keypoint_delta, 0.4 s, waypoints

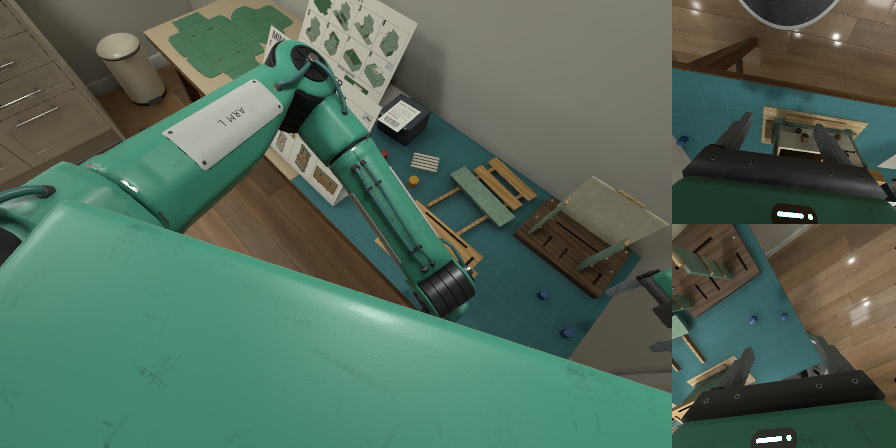R 522 551 106, 0 100 1, 36 1 -93, 90. L 205 663 173, 20 96 19, -66 -1 75, 90. Base. Camera 752, 0 88 47, 100 0 0

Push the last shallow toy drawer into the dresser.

R500500500 L520501500508499505509497505 B500500500
